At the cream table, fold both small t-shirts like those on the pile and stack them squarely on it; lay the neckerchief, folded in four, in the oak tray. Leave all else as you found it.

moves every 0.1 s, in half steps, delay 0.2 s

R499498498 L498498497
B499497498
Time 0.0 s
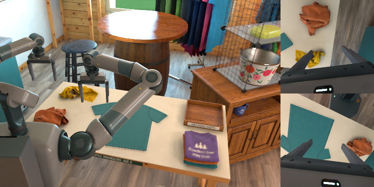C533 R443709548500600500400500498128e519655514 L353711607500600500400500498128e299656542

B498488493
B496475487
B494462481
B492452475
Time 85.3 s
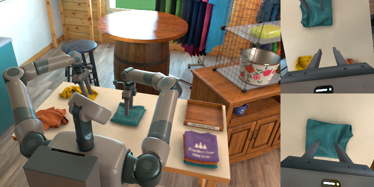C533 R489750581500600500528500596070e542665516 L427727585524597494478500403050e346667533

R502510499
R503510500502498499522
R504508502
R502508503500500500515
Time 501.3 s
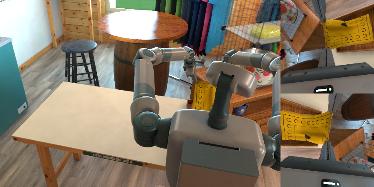C533 R632714610497592540521462590002e666630506 L598714617536588530480538410002e510640541

R504488515506500498500 L502488516
R503490513507500499500 L501490512506500498500
R503492510 L502492509504500499500
R504494505504500499500 L501494504
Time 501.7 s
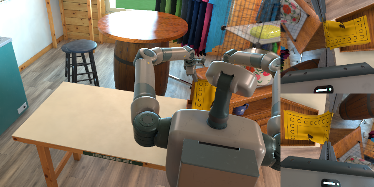C533 R633713613498590543520458589002e666631507 L599712621537587533480542412002e511640541

hold
hold
hold
hold
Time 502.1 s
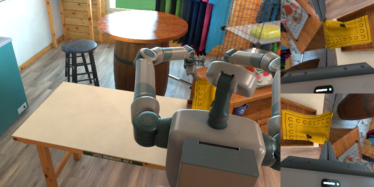C533 R633712614498589545520456588002e666631507 L599712622537586534480544412002e511640541

R497494487498500501500 L497496487
R496492475496500501500 L496492478498500501500
R493486462494500502500 L492486463494500502500
R492482453491500502500 L490482452491500502500
R491478449491500502500 L490478447490500503500
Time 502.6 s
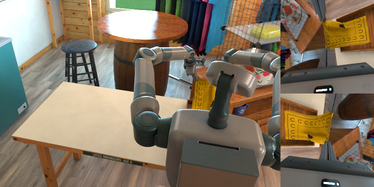C533 R633711612498590544520458588002e667630506 L599712620537586534480543412002e510639541

R490478447488500501500 L490478447490500503500
R491476449488500501500 L489476450490500503500
R492476451490500503500 L490476452490500503500
R492472453490500503500 L492474453490500503500
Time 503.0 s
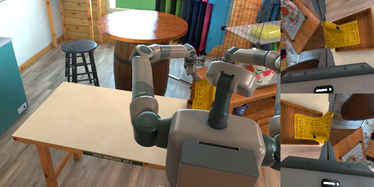C533 R631708604497592539521463590002e670625503 L597708611536589529480538410002e507635540

R490470455490500503500 L491470456490500503500
R491468456490500503500 L490466457490500503500
R491466459491500502500 L490466457490500503500
R492466461491500502500e498480491 L491466459490500503500
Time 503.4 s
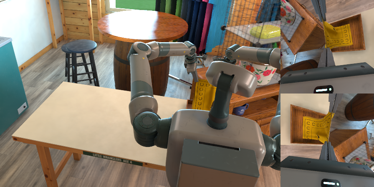C533 R630704597496594534521468592002e672621500 L596704605535591525479533408002e504631538

R491468462490500500500 L491468462491500502500e498480494
R492470463491500502500 L492472463491500502500
R492474463491500502500 L490474465493500501500
R493478465494500502500 L491478466494500502500
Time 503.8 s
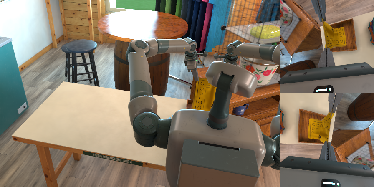C533 R628698590495596528522474594002e673617498 L594698597533592519479527406002e501627537

R493478465494500502500 L491480466494500502500
R493480468 L493480468
R493480468496500501500 L493480468496500501500
R494480469496500501500 L493482468496500501500
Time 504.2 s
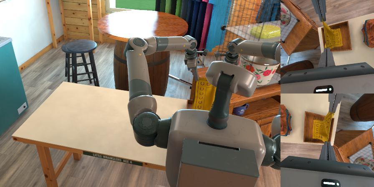C533 R626694584494597524522477595002e674613495 L593694592532593515479523405002e499624535

R494482469496498501500 L494482469496500501500
R495486471496498501500 L494484472494500502500
R496488472496500501500 L495486474
R496490478496500501500 L494490476496500501500
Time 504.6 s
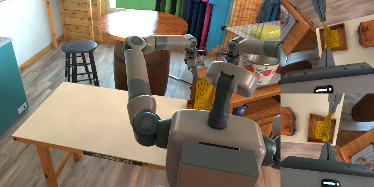C533 R625691579493597522522480595002e676611493 L592692586532594513479521404002e497621534

R497490482496500501500 L495492481
hold
R499496493
L500498497
